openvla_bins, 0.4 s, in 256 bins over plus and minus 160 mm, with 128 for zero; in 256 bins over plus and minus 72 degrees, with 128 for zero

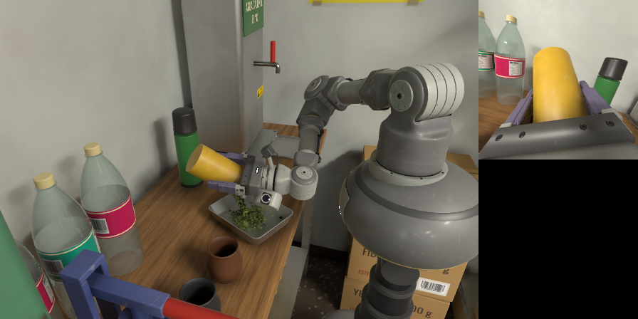R -58 29 903, -98 -13 17, 21 -77 61, 80. Camera 639, -4 -87 -49

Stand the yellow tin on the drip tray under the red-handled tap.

129 126 127 127 126 132 195
